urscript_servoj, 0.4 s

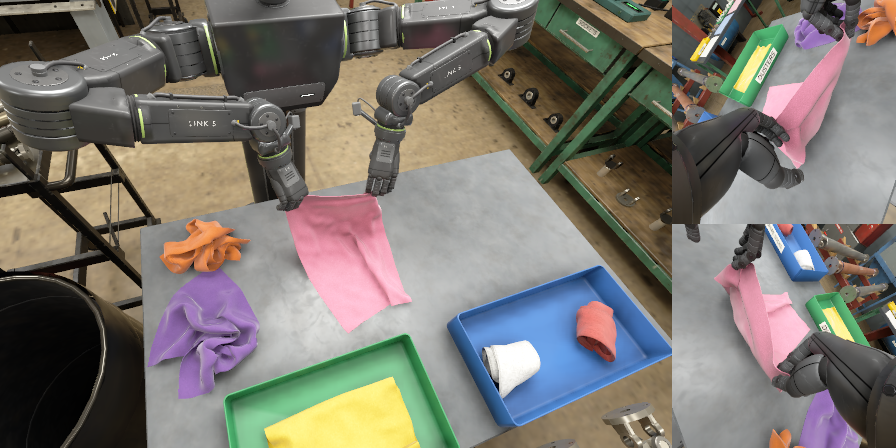R joints 110 36 -109 137 72 -67 79, 361 -53 974, -22 -10 -97, 87 42 -24, 0, tips 14 35 104, 18 43 106, 2 38 105, -11 39 102, -24 40 91. L joints 124 56 -125 143 74 -59 63, 360 145 980, -20 10 -97, -87 44 23, 41, tips 12 -12 105, 18 -65 105, 4 -66 106, -10 -66 102, -23 -67 92. Torso joints 709. Base. Camera 802 -150 1563, -50 24 -83, 33 94 8
servoj([1.9162, 0.6326, -1.9088, 2.3845, 1.2562, -1.1769, 1.3807]) # right
rq_move(255) # right
set_thumb([0.014, 0.035, 0.104]) # right
set_index([0.018, 0.043, 0.106]) # right
set_middle([0.002, 0.038, 0.105]) # right
set_ring([-0.011, 0.039, 0.102]) # right
set_little([-0.024, 0.040, 0.091]) # right
servoj([2.1613, 0.9724, -2.1844, 2.4926, 1.2954, -1.0260, 1.0938]) # left
rq_move(125) # left
set_thumb([0.012, -0.012, 0.105]) # left
set_index([0.018, -0.065, 0.105]) # left
set_middle([0.004, -0.066, 0.106]) # left
set_ring([-0.010, -0.066, 0.102]) # left
set_little([-0.023, -0.067, 0.092]) # left
set_torso([0.709])
set_base([0.000, 0.000, 0.0000])

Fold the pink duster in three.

servoj([1.9958, 0.6806, -1.8790, 2.3846, 1.2104, -1.1504, 1.3728]) # right
set_thumb([0.015, 0.051, 0.097]) # right
set_index([0.017, 0.032, 0.102]) # right
set_middle([0.003, 0.034, 0.103]) # right
servoj([2.1707, 1.2847, -2.1210, 2.3902, 1.4883, -0.9614, 0.7063]) # left
rq_move(129) # left
set_thumb([0.012, -0.013, 0.105]) # left
set_little([-0.023, -0.068, 0.092]) # left
